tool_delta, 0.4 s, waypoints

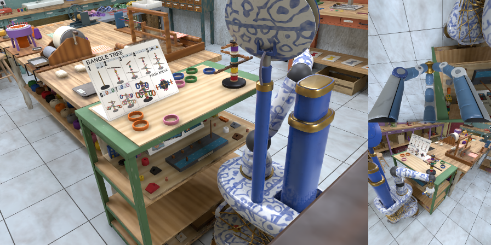R 543 767 1483, 0 100 1, -100 0 -8, 14, tips 0 -13 146, 14 8 147, -15 8 147. Base. Camera 1560, -4 51 86, 100 7 0

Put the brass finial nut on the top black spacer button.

R499500403500500500486t500510495i486492492m514492492 B500500500
